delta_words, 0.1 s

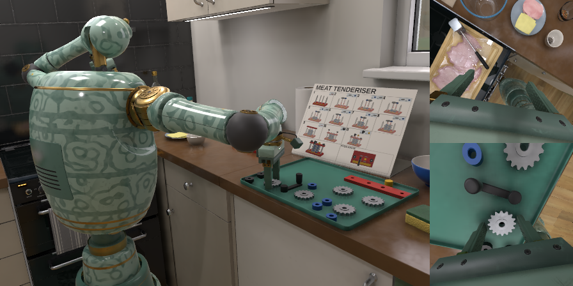R 151 428 1043, 0 100 -1, -45 -1 -89, 65. L -452 162 1549, 18 96 23, 78 0 -62, 110. Base. Camera 446, -2 27 96, 100 6 0

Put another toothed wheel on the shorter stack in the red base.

R right 0 close 21 L right 0 B500500500
